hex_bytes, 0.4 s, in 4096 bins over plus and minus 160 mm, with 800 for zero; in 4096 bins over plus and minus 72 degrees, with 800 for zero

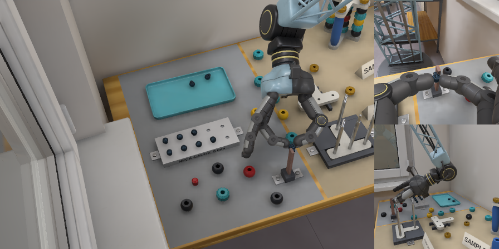R 160 837 592, 0 46 -89, -100 0 0, 7, tips 0 -17 158, 30 94 176, 0 14 161, -30 95 176. Base. Camera 1715, -6 78 62, 100 8 0

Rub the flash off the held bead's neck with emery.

73E80E877800800800FFF800800800800800800800800800800800800800800800
